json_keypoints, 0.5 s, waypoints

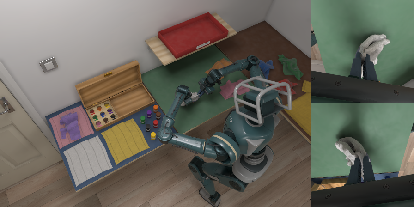R 422 -76 119, 18 28 -94, -97 23 -12, 7. L 450 32 116, 3 -32 -95, 97 -24 11, 7. Base. Camera -69 864 1570, 38 -39 -84, -70 -72 2
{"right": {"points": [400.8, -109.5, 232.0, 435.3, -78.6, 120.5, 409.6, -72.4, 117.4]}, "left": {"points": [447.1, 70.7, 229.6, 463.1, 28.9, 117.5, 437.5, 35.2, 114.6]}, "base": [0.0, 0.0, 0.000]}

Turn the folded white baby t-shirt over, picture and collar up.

{"right": {"points": [354.0, -97.7, 280.8, 380.2, -65.4, 167.6, 356.3, -59.8, 166.3]}, "left": {"points": [401.5, 81.8, 278.8, 408.5, 42.3, 165.0, 385.0, 48.1, 164.1]}, "base": [0.0, 0.1, 0.000]}
